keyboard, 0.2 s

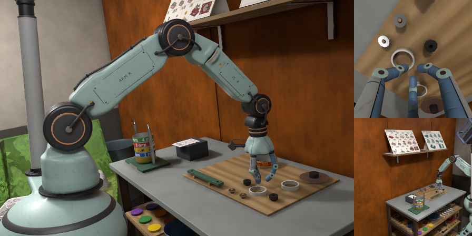R 234 446 1048, 0 100 0, 69 0 72, 22, tips 0 -20 147, 16 9 147, -17 9 147. Base. Camera 498, -2 19 98, 99 12 0

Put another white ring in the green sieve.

> a1 f8 s1
